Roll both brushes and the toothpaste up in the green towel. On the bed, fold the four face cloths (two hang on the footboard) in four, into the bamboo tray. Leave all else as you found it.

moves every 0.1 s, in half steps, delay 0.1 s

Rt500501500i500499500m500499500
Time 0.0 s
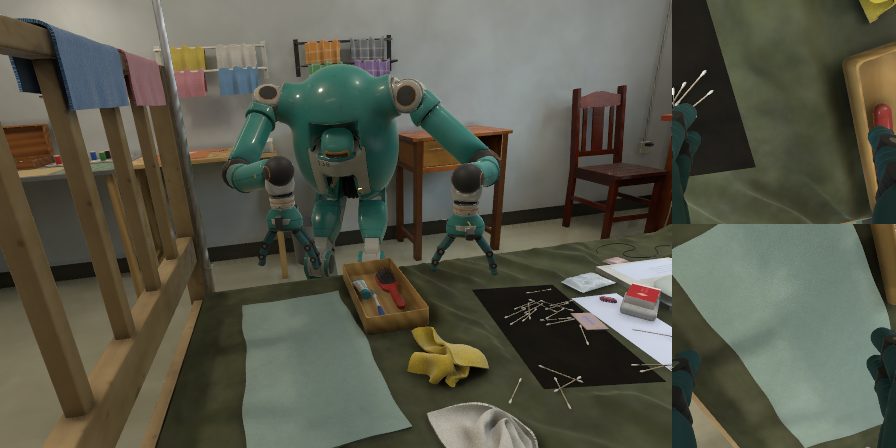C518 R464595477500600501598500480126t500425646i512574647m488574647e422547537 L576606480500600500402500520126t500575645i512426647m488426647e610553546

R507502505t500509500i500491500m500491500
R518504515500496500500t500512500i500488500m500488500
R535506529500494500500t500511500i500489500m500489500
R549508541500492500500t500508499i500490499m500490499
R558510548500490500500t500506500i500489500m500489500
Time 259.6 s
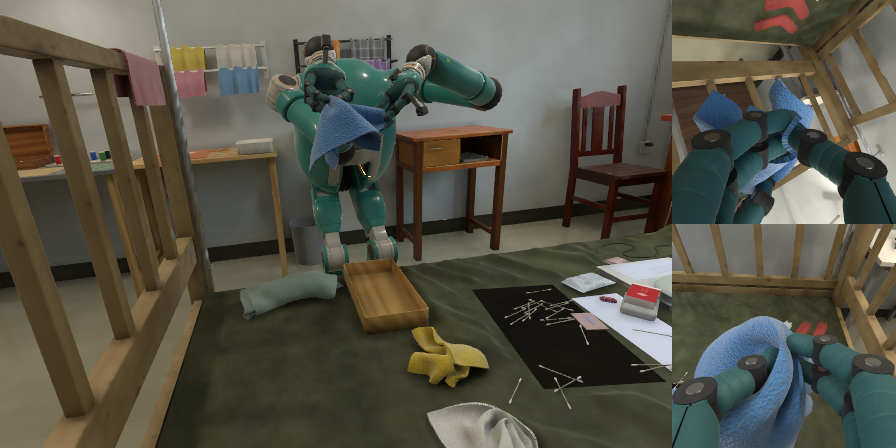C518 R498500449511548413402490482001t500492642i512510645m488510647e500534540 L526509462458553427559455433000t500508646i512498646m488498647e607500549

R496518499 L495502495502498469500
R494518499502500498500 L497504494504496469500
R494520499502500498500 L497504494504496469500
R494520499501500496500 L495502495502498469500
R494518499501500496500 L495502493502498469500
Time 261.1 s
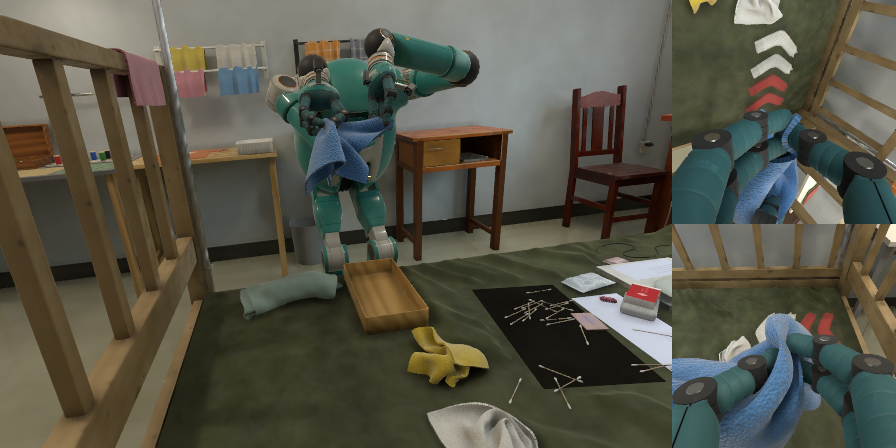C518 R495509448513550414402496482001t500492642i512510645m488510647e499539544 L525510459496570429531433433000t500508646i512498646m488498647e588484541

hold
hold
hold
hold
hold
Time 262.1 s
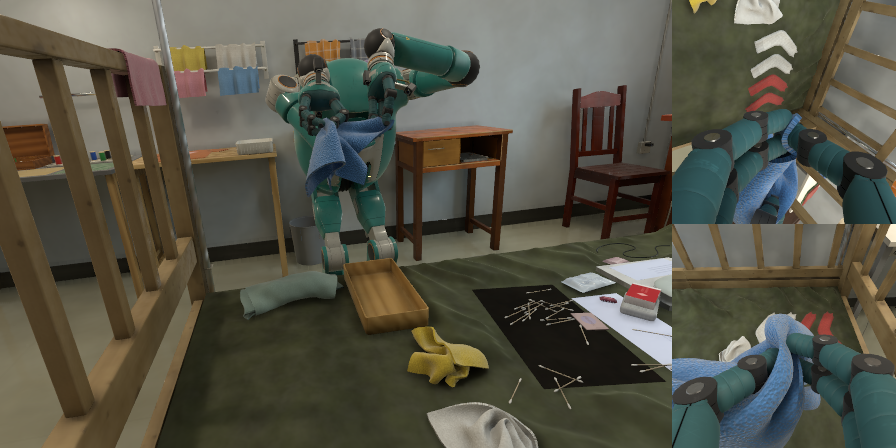C518 R495509448513550414402496482001t500492642i512510645m488510647e499539543 L525510459496570429531433433000t500508646i512498646m488498647e588484541

hold
hold
hold
hold
hold
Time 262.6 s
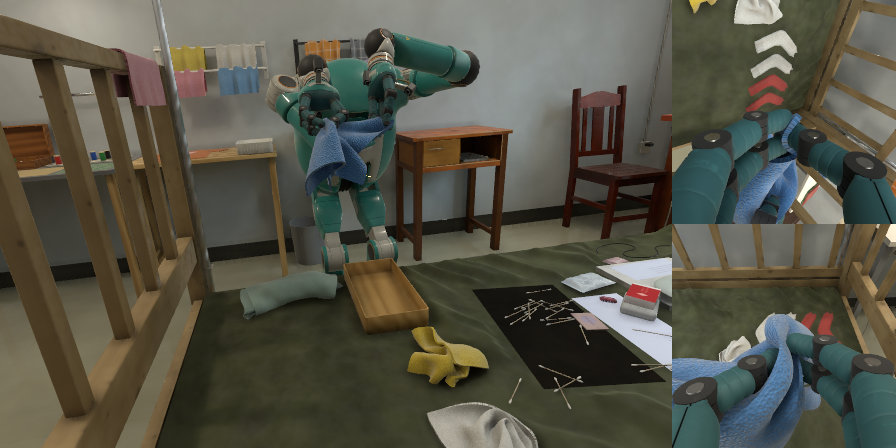C518 R495509448513550414402496482001t500492642i512510645m488510647e499539543 L525510459496570429531433433000t500508646i512498646m488498647e588484541

hold
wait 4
Rt500509496i500493497m500487494
Rt500495501i500504500m500501498
Rt500484503i500514502m500513499
Rt500481503i500516502m500515499
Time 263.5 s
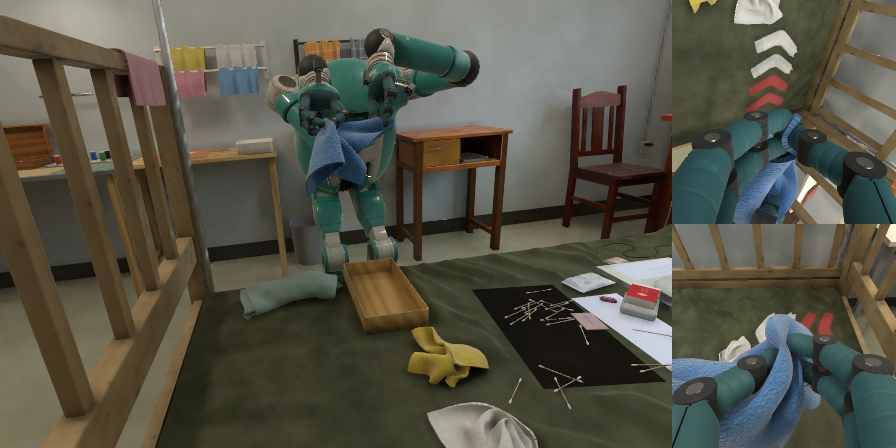C518 R495509448513550414402496482002t500491642i512511645m488511647e499539543 L525510459496570429531433433000t500508646i512498646m488498647e588484541

Rt500483502i500515502m500515500
Rt500493501i500507501m500511500
Rt500499500i500502500m500507500
Rt500501500i500499500
Rt500504499i500496499m500496500
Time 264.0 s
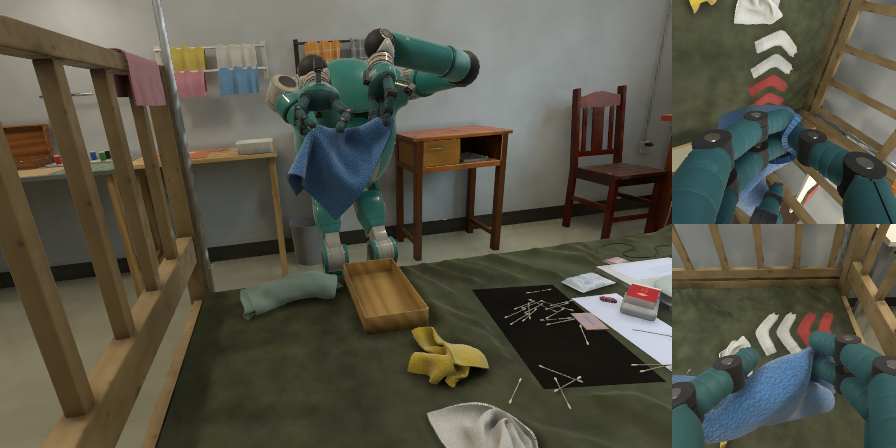C518 R495509448513550414402496482038t500473646i512527647m488530646e499539543 L525510459496570429531433433000t500508646i512498646m488498647e588484541

Rt500501500i500499500m500499500
Rm500496500
Ri500501500
Rt500499500
hold
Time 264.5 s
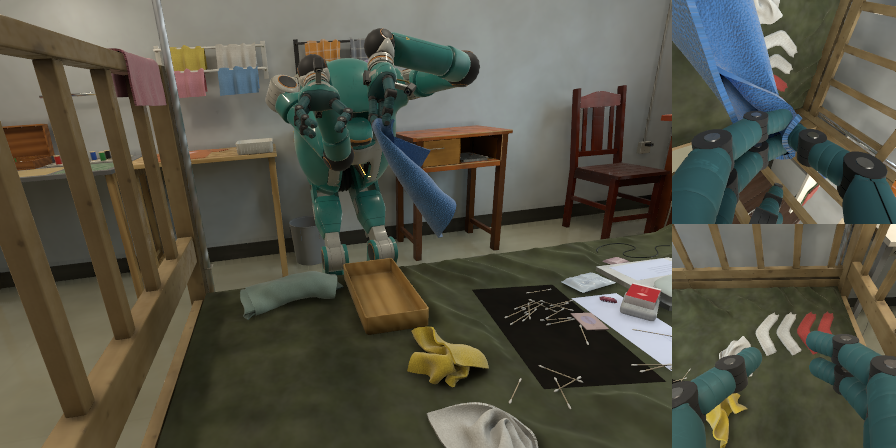C518 R495509448513550414402496482035t500474645i512525647m488527646e499539543 L525510459496570429531433433000t500508646i512498646m488498647e588484541

R491504505498496498500 L502502500
R480510513495492497500 L504506497502502498500
R463520524493488495500 L507512495503502495500
R452528531491482493500 L511514494503500493500
R452534533489480494500 L511516494503500493500
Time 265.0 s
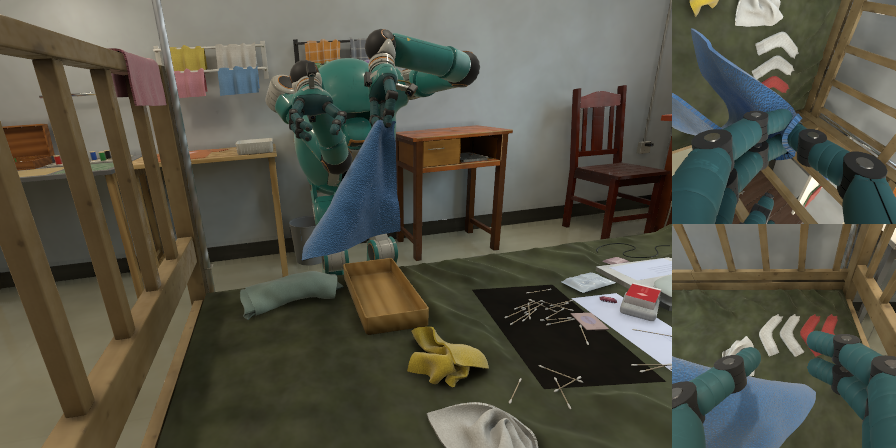C518 R491511451519547414403497477035t500473645i512525647m488526646e496543545 L526512458497571429529433432000t500508646i512498646m488498647e588484541

R462534532489480494500 L509516495505500493500
R478538531489480494500 L509516495505500495500
R492540527489480494500 L507514495503502495500
R500544526489480492500 L508516497503502495500
R501544524489480492500 L508514497
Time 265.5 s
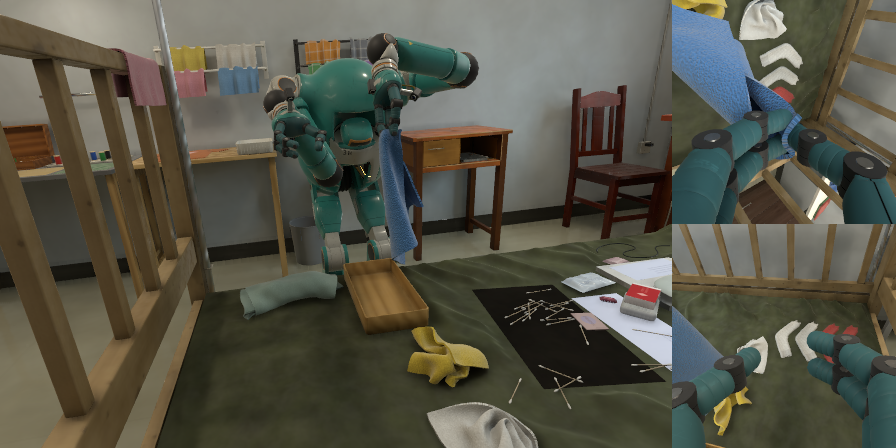C518 R483522460540535415409500458035t500473645i512525647m488526646e488556556 L529516457500574432525434429000t500508646i512498646m488498647e587485541

R503546524491480491500 L508514497502500498500
R505548523491480491500e470538545 L508514497504500497500
R507552523489482492500e455542551 L506514497503500495500
R507552523489482492500 L506514497503500495500
R509554523491480491500 L506512497
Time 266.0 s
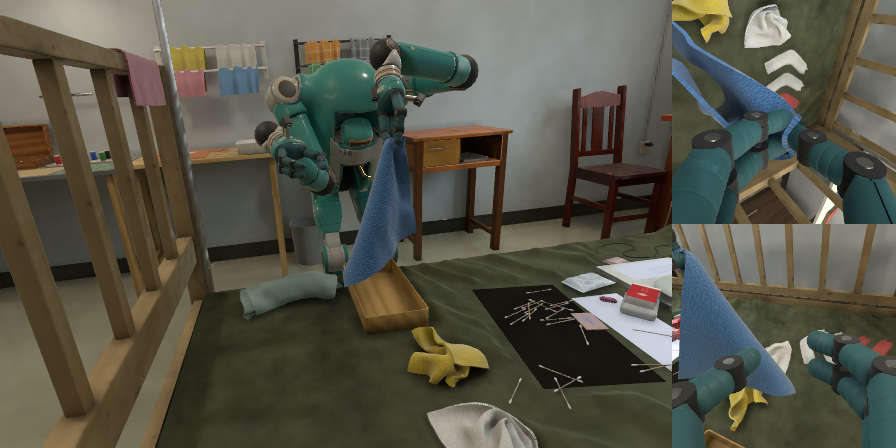C518 R485533466555524420417502444035t500473645i512525647m488526646e482564566 L530520456502575434523436427000t500508646i512498646m488498647e587486541

R511556523491480491500 L506512497504500497500
R513560522489480492500 L506512497
R515560522489480492500 L504512497502500498500
R519562521489480492500 L504514499503500495500
R521564521491480491500e491508524 L502512500
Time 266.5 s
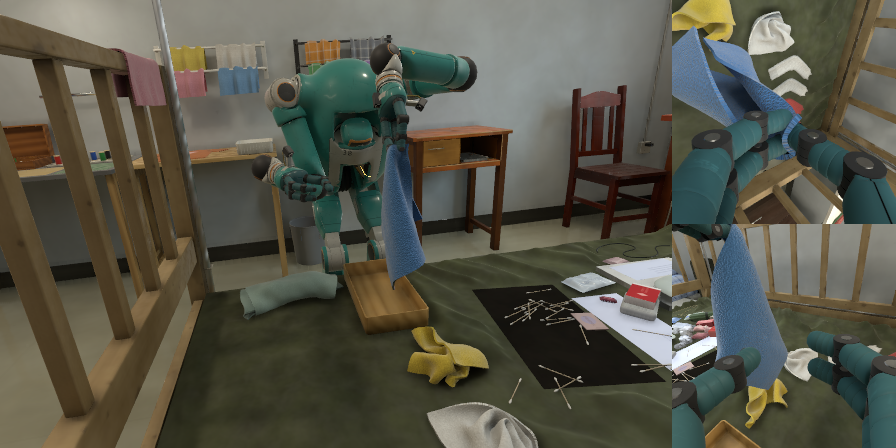C518 R489550473572511431431502428035t500473645i512525647m488526646e475570579 L532524456504577436521437425000t500508646i512498646m488498647e586487540

R523562519491480493500e494504517 L502510500504500497500
R525556517491482493500e494504511 L502510500
R520546513493486495500 L500508500502500498500
R514534510495492497500 L500506498
R507516505498496498500
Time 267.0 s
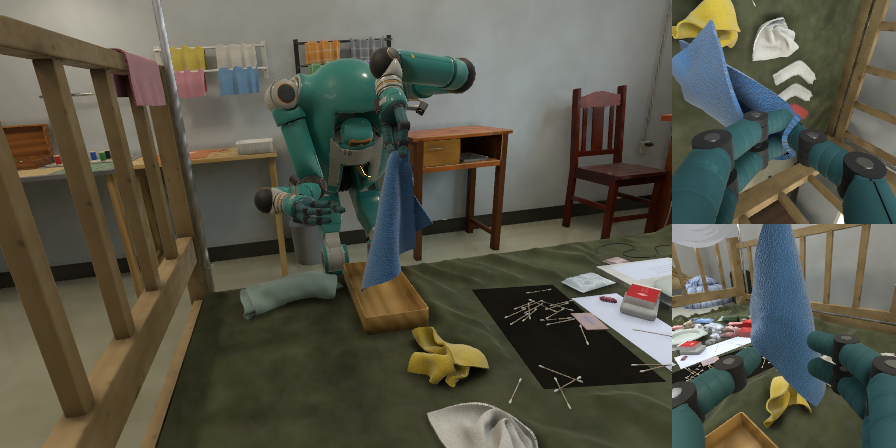C518 R495565478582501442442500418035t500473645i512525647m488526646e474571582 L532527455506578438520438424000t500508646i512498646m488498647e585488540

L500500500
hold
hold
hold
hold
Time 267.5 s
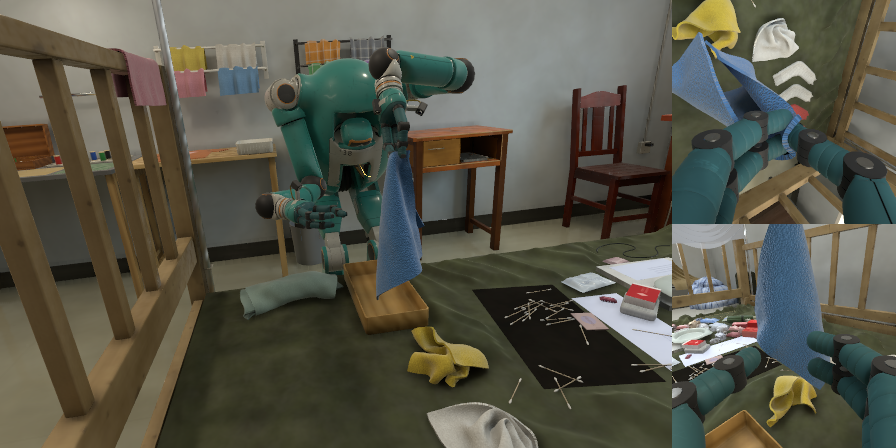C518 R495566479582500443443500418035t500473645i512525647m488526646e473571582 L532527455506578438520438424000t500508646i512498646m488498647e585488540

hold
hold
hold
hold
hold
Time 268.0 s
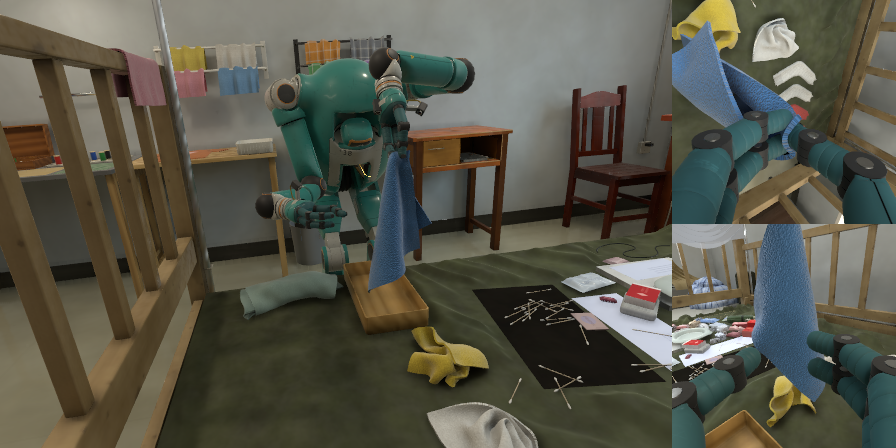C518 R495566479582500443443500418035t500473645i512525647m488526646e473571582 L532527455506578438520438424000t500508646i512498646m488498647e585488540

hold
hold
hold
hold
hold
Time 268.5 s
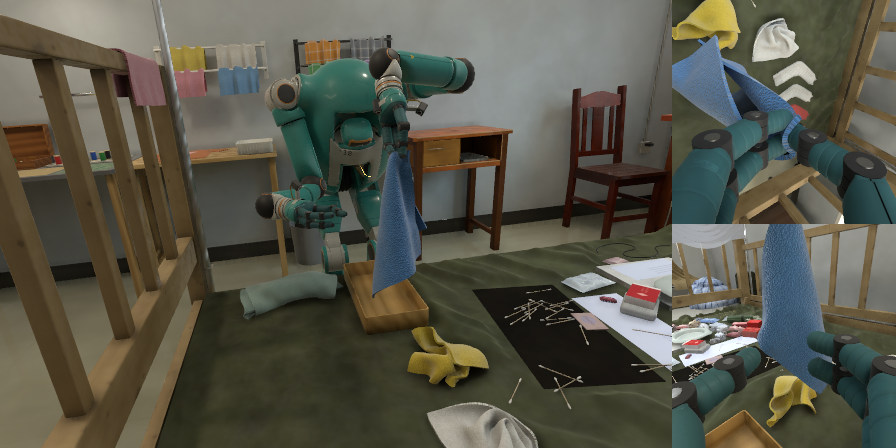C518 R495566479582500443443500418035t500473645i512525647m488526646e473571582 L532527455506578438520438424000t500508646i512498646m488498647e585488540

hold
hold
hold
hold
hold
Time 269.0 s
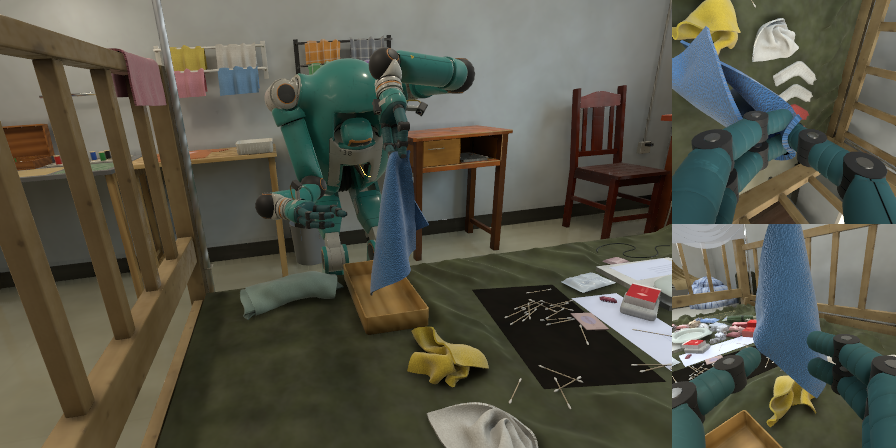C518 R495566479582500443443500418035t500473645i512525647m488526646e474571582 L532527455506578438520438424000t500508646i512498646m488498647e585488540

hold
hold
hold
hold
hold
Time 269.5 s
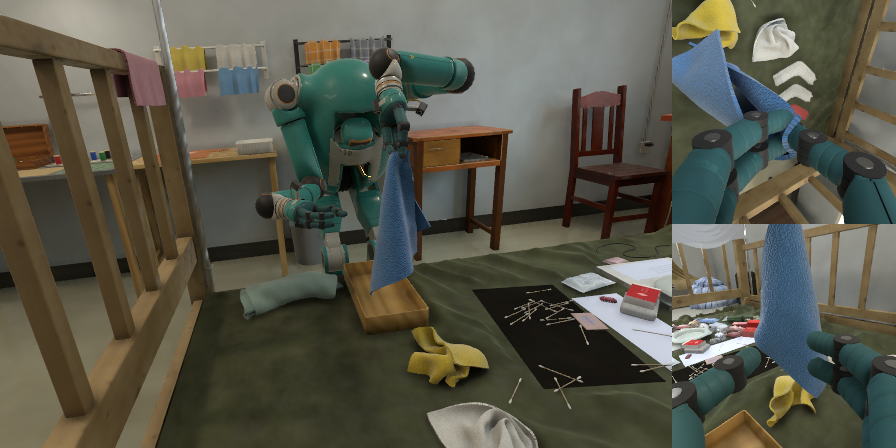C518 R495566479582500443443500418035t500473645i512525647m488526646e474571582 L532527455506578438520438424000t500508646i512498646m488498647e585488540

hold
hold
hold
hold
hold
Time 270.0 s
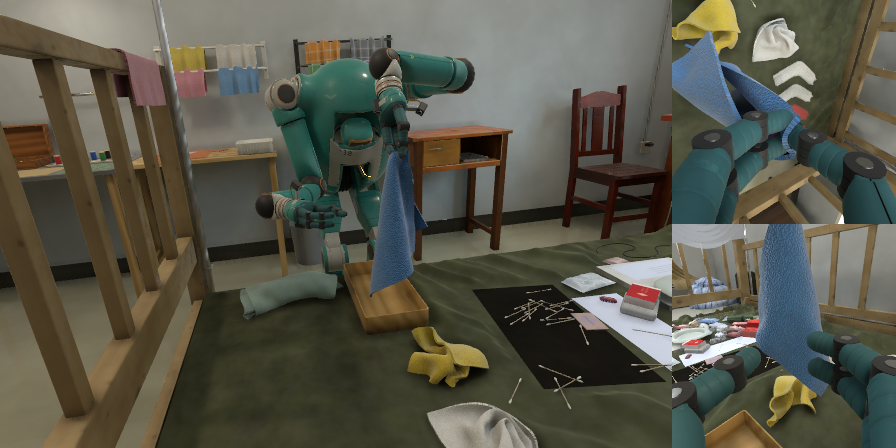C518 R495566479582500443443500418035t500473645i512525647m488526646e474571582 L532527455506578438520438424000t500508646i512498646m488498647e585488540

hold
hold
hold
hold
hold
